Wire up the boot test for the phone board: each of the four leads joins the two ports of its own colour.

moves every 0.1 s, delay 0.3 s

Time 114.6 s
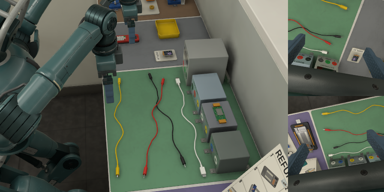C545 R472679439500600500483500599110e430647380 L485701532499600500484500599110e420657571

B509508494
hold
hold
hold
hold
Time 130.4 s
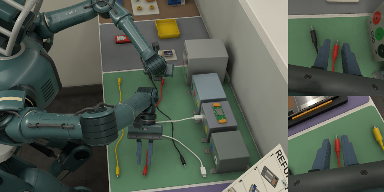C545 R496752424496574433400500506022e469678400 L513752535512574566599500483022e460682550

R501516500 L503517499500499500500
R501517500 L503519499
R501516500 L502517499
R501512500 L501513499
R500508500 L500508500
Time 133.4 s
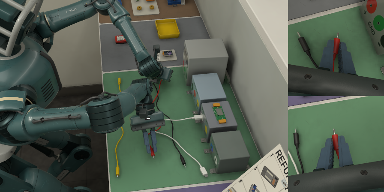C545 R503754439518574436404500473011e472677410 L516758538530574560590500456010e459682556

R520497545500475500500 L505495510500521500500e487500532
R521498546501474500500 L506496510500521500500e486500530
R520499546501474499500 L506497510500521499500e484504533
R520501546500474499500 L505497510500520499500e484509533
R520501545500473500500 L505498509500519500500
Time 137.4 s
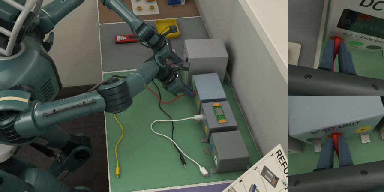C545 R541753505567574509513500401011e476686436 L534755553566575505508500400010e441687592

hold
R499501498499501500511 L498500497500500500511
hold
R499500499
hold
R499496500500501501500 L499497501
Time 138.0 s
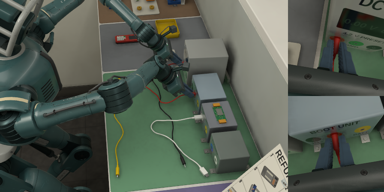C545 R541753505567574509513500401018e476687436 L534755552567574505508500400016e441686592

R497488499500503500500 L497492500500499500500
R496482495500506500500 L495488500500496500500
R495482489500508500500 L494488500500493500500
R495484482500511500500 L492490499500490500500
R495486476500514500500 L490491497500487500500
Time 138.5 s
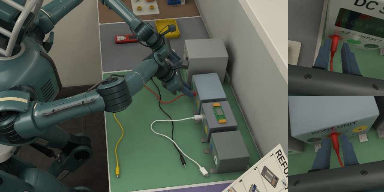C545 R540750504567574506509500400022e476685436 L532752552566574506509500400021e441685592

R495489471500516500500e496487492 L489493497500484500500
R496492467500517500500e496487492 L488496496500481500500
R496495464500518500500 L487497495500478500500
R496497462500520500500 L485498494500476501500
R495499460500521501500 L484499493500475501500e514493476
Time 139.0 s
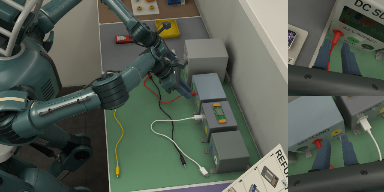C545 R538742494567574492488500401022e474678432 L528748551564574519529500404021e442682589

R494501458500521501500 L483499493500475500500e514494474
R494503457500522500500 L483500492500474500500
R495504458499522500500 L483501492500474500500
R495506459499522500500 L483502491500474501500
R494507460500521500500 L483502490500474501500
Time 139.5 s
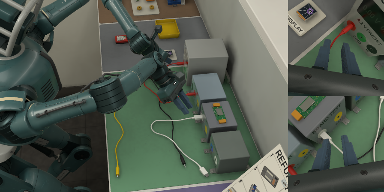C545 R535741472559575468452500412022e473675426 L520746547549574545568500427021e449678578

R494507462500521500500 L484502490500474500500
R494508465500520500500 L484504489500474500500
R494509469500519500500e501504493 L486505489500475500500
R494509472500517500500 L488507489500477500500e508507478
R494509477500516501500 L489508489500479501500e506503477
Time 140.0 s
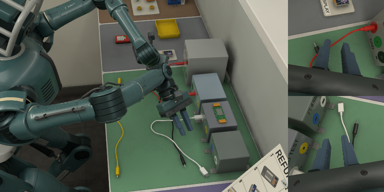C545 R532745448539574445418500442022e473677419 L509747542518574565596500474021e457681564

R494509482500514501500 L491509488500481501500e506505477
R494508487500511500500 L494509488500484500500
R495507492499509500500 L496509490500488500500
R497505496499506500500 L498506493500492500500
hold
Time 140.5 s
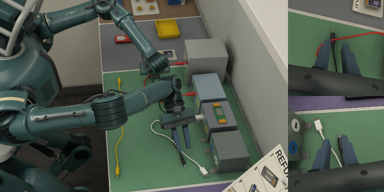C545 R529750435520575437405500469022e474680415 L504751535490574566599500515021e461685552

hold
hold
hold
R500503500 L501504501500499500500
R501507501 L502509501500498500500
R502514501 L504518501499496500500
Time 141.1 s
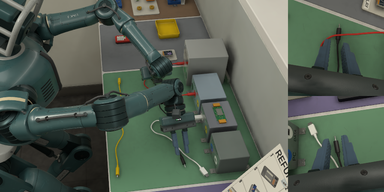C545 R527751433516574435403500476022e475682416 L503753532484574565597500524021e462688548

R503518501501499500500 L504522503499495500500
R502518501 L502519509500496500500
R501515500 L498511514
R501512500 L496505518500499500500
R500508500 L495502517
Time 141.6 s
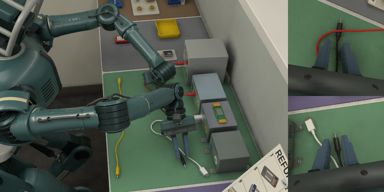C545 R528758434516575435403500475022e476685417 L504761534479574564595500530021e463693546

R500504500 L496501514
L496502510
L498502505
R500502500
hold
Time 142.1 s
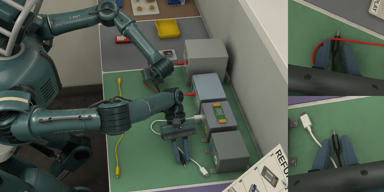C545 R529762434517575435403500475022e477688417 L502763542479574563595500532021e463693553

R500502500500500500478 L500502502500500500479
hold
hold
hold
hold
hold
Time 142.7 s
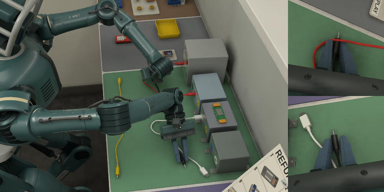C545 R528762434516574435403500475012e477688417 L501763543479575563595500532011e462693555

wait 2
R498500500500495500500 L501500500500505500500
R495497501500489500500e496493486 L502497498500511500500
R488493502500484500500e494491478 L503495495501516499500
R483488505500480500500e492491472 L504495492500520499500
R479485511500477500500e490488474 L505496490500523500500
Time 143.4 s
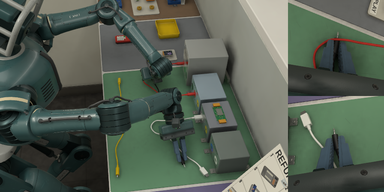C545 R528762434519574436404500472011e476688417 L502763543480575564596501529010e462693555

R476484517500476500500e489483481 L507496489500525500500
R476484523500475500500 L507495488500525500500
R479485528500475501500 L508494488500525500500
R484488533500475501500 L509494489500526500500
R488490536500475500500 L510493491500526500500
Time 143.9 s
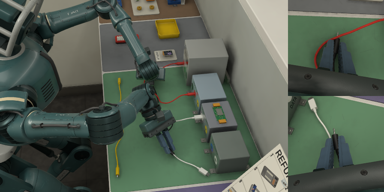C545 R517755440545574450425500434011e472681404 L505761538510574566599500485010e461687556

R492492538500475500500 L510493492500526500500
R497493539500476500500e500493509 L511493493500526500500
R501495539500478500500e501494511 L512493494500525500500
R504496539501480500500e502498511 L513492496500525499500e490490517
R508497538501482500500 L514493498500526499500e488491521
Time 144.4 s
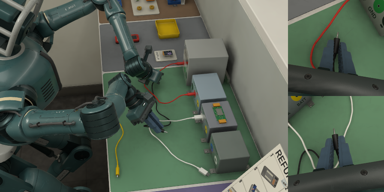C545 R510749459563574476464500407011e470676404 L510757532540574554580500440010e458681561

R511498537500485500500 L515494499500526500500e488495523
R515499537500488500500 L515496501499525500500e488499524
R517500535500490500500 L514498501500523500500e488502524
R519501532500493500500 L514499502500521500500e491509522
R521501529501496500500 L514500503500518500500e492514522
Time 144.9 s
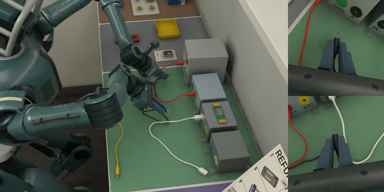C545 R513747480567574498498500400011e471675412 L518753531561574528542500409010e452676571

R520501524501498500500 L512501503500513499500e495512516
R517502518500499500500 L509501502500509499500
R512501512 L506502501
R507501507 L504502502
hold
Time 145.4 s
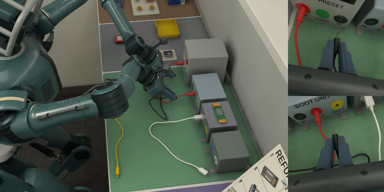C545 R524747496566575505507500400011e474678424 L525753532567574507510500400010e447681583

R501500500
hold
hold
L503500500500501501500
L506500500
L509501501500501500500
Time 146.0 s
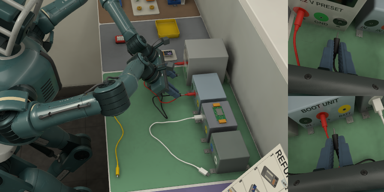C545 R527748498566575505507500400011e475680427 L526754533567574505508500400010e447681583

L512502502500502500500
L511501501
L509500500
L509499501500500499500
L509498502500500498500
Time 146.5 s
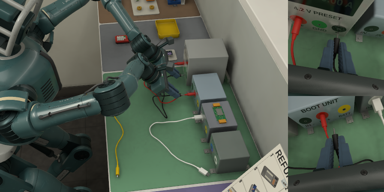C545 R527748498566575505507500400011e475680427 L531755533566575504505500400010e448682582

L510497503
L511496504500499497500
L512496504
L512496504
hold
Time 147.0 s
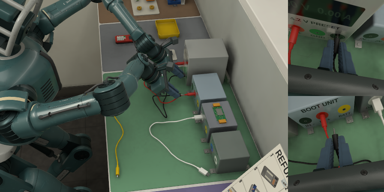C545 R527748498567575505507500400011e475680427 L534755534567575503505500400010e449684581

hold
L507497502501499498500e500496497
L503498501501499499500
R501500500 L501499500500500499500
L499500500500500499500
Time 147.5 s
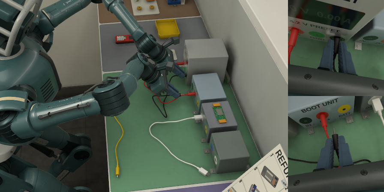C545 R527748498567574505507500400011e475680427 L535755534566575503505500400010e450684581

hold
hold
hold
hold
L499500500500500500511
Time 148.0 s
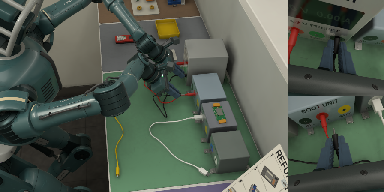C545 R527748498566575505507500400011e475680427 L535755534567574504505500400010e450683580

hold
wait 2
L498497500
L494491499500499500500
L489487499500498500500
L483487500500496500500
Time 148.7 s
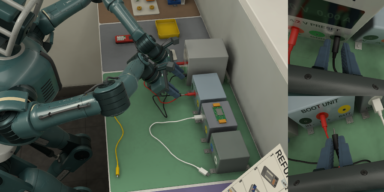C545 R527748498566575505507500400011e475680427 L535755534567574504505500400021e450683580

R500500501 L476489503500494500500
R500499502 L470491506500491500500e489488508
R500499503 L465493510500488500503e489487506
R500499505 L461495512500484500500e490489505
R501499509500499500500 L457497513500480501504e493491502
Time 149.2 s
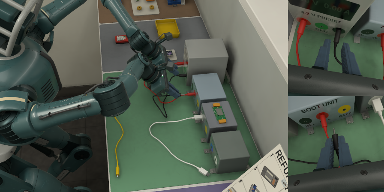C545 R527748498566575505507500400011e475680427 L527749534567574508511500401021e446679583

R502499512 L454498512500477501500e497491498
R502500513500498500500 L453499509500476500500e501491493
R502501515 L453501506500475500500e505492488
R503503516500498500500 L454503502500474501504e509494484
R504506517 L455505499500474501500e513497479
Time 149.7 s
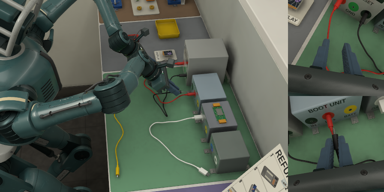C545 R527747502566575505508500400011e475681431 L505746540561574528543500410025e441673585

R505507515501499499500 L458508495500475501500e516501476
R504508514501498499500 L463510492500476501500e518505474
R504509512 L469512491500478501500e517508475
R504508509 L475513490500482501500
R502506506 L484510492500488501500
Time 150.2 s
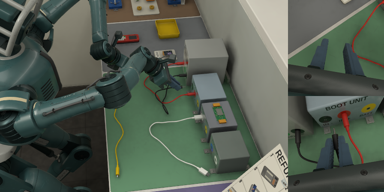C545 R529749511566574508511500401011e475684438 L480747540542574553579499439029e446671576

L493504496
L498501499500499500500
hold
hold
R503500500
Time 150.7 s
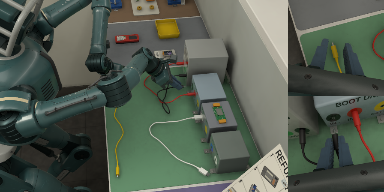C545 R531753515567574509512501401011e475687442 L469752536525574562593500463029e453674567

R507500500
R510501499500499501500
R512501499
R512501500
R509500501
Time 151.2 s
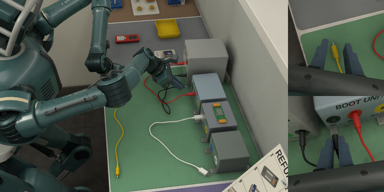C545 R532753515567574509512501401011e475688442 L469752536525574562593500463029e453674567

R509499500500500499500
R510498498500500498500
R512497497500500497500
R513496496500501497500
R515496496
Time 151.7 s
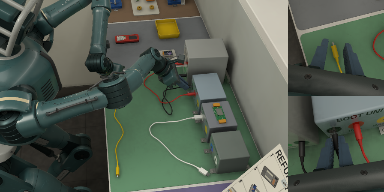C545 R537753515566575509513501401011e476690443 L469752536525574562593500463029e453674567

R515496496
hold
R513497496
R509498497500501497500
R504499499500501498500
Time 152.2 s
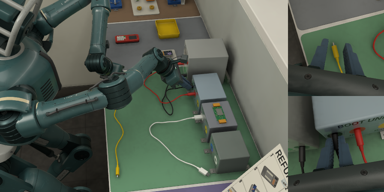C545 R540753516566575510514501401011e476691444 L468752536525574562593500463029e453674567

R502500499500501499500
R500500500
R499500500
hold
hold
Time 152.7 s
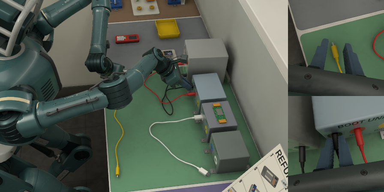C545 R540753516566575510514501401011e476691444 L469752536525574562593500463029e453674567

R499500500500500501511
hold
R499500500500500500500
hold
R500498499
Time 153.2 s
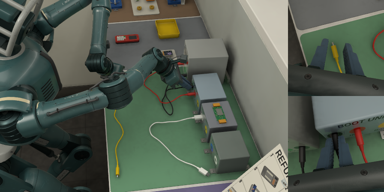C545 R540753516566574510513501401012e476691444 L469752536525574562593500463029e453674567

R499493499500501500500 L500499500
R498490499500502500500 L499498500
R497488498500502500500 L498498500
R497488494500503500500 L499498500
R498488486500506500500 L499498500
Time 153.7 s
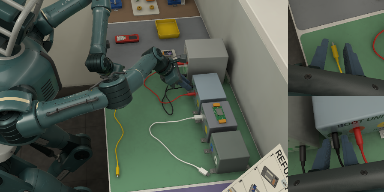C545 R539752516566574509513501401022e476690444 L469752536525574562593500463029e453674567

R499490477500508500500 L498498500
R500490469500509500500 L498498500
R501492463499510500500e499487479 L499498500
R501494458499510500500e499488476 L499498500
R502495453500511500500e498488472
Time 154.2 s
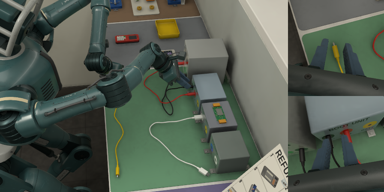C545 R538746511567574504506501400022e475686440 L468751536525574562593500463029e452674567

R503496449500513500500e497490470
R503497447500514501503
R503499445500513501500 L500500500
R504500444499513500500
R505501445499514500500 L501501500
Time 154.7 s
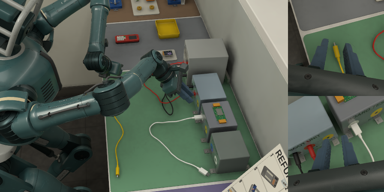C545 R539742485566574489483501401022e474679425 L467750535525574562593500463029e452673567

R505503446500514500500e494499474
R504505446500513500500e493500474 L501502500
R504506449500512500500e494503476 L501502500
R504508453499511500500e495505480 L502502500
R504510458499510500500e496506483 L502502500
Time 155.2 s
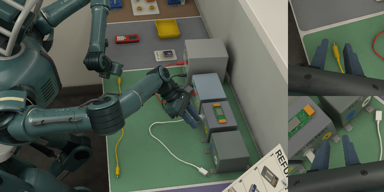C545 R541742458561574474461500408025e472678408 L468750536525574562593500463029e452673567

R503512462500509500500e497509485 L501503500
R503513468500508500500e498514485 L501502500
R502513475500506500500e500516488 L501502500
R501509484500504500500e500510493 L501501500
R501504494
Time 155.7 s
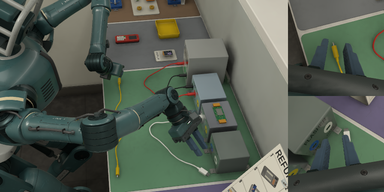C545 R543746432555574461442500419025e469681397 L468752536525574562593500463029e453674567

hold
hold
hold
hold
hold
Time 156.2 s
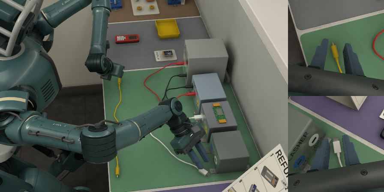C545 R544751422551574457436500423025e469686393 L469752536525574562593500463029e453675567

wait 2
R500504501
R500507502
R501513502
R501517502500501500500
R501519502
R500517502
R500513501
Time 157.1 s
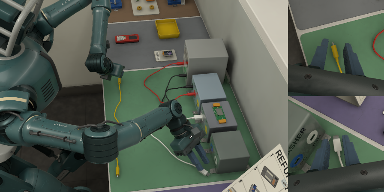C545 R545755423551574457435500424025e470687394 L469752536525574562593500463029e453675567

R500508500
R500504500
hold
R500502500500500500475
hold
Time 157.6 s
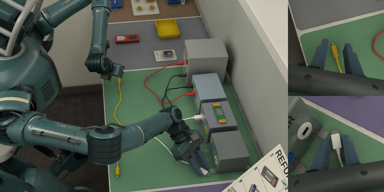C545 R545762424551574457435500424025e471691396 L469752536525574562593500463029e453675567

hold
hold
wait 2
R500500501500495501500
R500498502500489501500
R499495502500485500500
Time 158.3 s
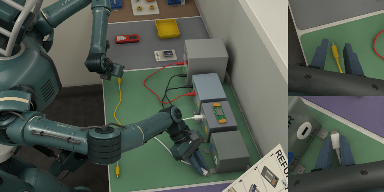C545 R545762424551574456435500424015e471692396 L469752536525574562593500463029e453675567

R499491502500482500500e488500477
R499490503500479500500e485503473
R499491503500477500500e484500475
R499491503500477500500
R499491503500477500500
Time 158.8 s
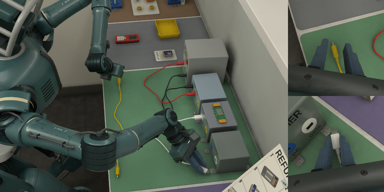C545 R544760425559574468453499412015e468691389 L469752536525574562593500463029e453674567

R499491503501478500500
R499492503501481500500
R499494503500484500500
R499495501499488500500
R499497500500493500500
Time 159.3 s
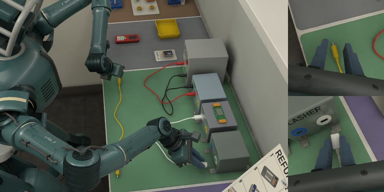C545 R544756426567574493490500400015e459691376 L469752536525574562593500463029e453675567

hold
hold
R503500501
R505500501
R509500501500499500500
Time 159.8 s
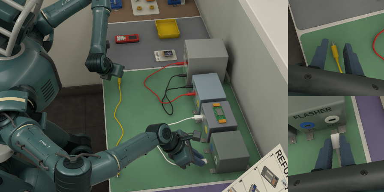C545 R543753427567574509513500401015e455691372 L469752536525574562593500463029e453675567

R511500502e507497508
R510500502
R509499501
R508500500
R508499501500500499500
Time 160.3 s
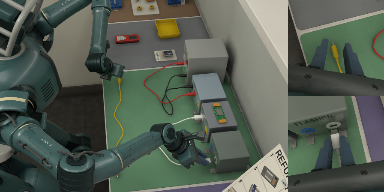C545 R547753428566574510514500401015e457690374 L469752536525574562593500463029e453674567

R511498501500500498500
R514498501500500497500
R514497501
R513497501
hold
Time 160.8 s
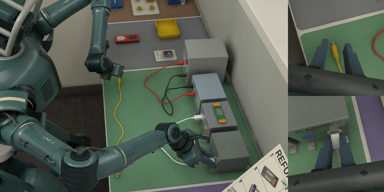C545 R550752428566575509514500401015e459690377 L468752535525574562593500463029e453674567

hold
R508498500
R504499500500500498500
R501500501
R500500501
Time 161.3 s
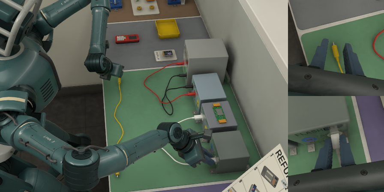C545 R551752428566575509514500401015e460690378 L468752535525574562593500463029e453674567

R499500501501499500500
hold
R499500501500500500500
hold
hold
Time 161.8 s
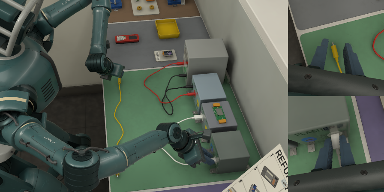C545 R551753428566574509514500401015e459691377 L469752536525574562593500463029e453674567

R499500501500499500511
hold
hold
hold
R499500499
